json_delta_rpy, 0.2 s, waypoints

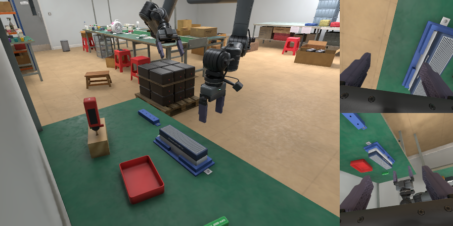R 303 55 313, 11 64 -76, -98 17 0, 94. L 357 398 147, 0 0 -100, 98 18 0, 94. Base. Camera 857 880 515, -48 -74 -47, -83 55 -2

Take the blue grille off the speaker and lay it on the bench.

{"right": {"position": {"x": -0.1, "y": -0.5, "z": -0.4}}, "left": {"position": {"x": 0.1, "y": -0.5, "z": -0.1}, "rotation": {"roll": 0.0, "pitch": 0.1, "yaw": 0.0}}, "base": {"forward": 48.7, "left": -0.5, "turn_left": -2.8}}
